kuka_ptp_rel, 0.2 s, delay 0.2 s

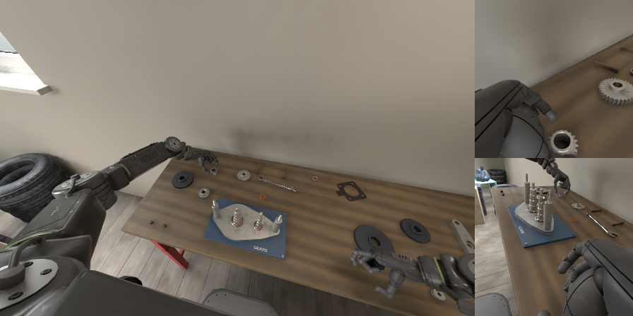R joints 91 98 -125 120 131 -46 -45, 277 -280 910, -41 40 -82, 70 72 0, 30, tips 13 10 91, 13 69 91, 5 37 62, -8 34 56, -18 33 50. L joints 49 48 -62 64 115 -47 -20, 581 244 855, -20 -53 -82, -94 35 0, 30, tips 13 -10 104, 13 -68 105, 6 -36 62, -8 -34 55, -18 -33 50. Torso joints 756. Base. Camera 131 18 1427, 67 16 -72, 23 -97 0

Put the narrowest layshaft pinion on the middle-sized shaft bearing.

R: PTP_REL {A1 0.05, A2 0.13, A3 0.14, A4 0.11, A5 -0.10, A6 -0.15, A7 0.19}
R: GRIP(30.5)
L: PTP_REL {A1 -0.36, A2 -1.07, A3 -0.25, A4 -2.05, A5 1.00, A6 0.17, A7 -1.99}
L: GRIP(28.9)
L: SET_thumb({thumb_x -0.3, thumb_y -1.6, thumb_z 0.0})
L: SET_index({index_x 0.0, index_y 1.6, index_z 0.0})
SET_torso({t1 -0.9})
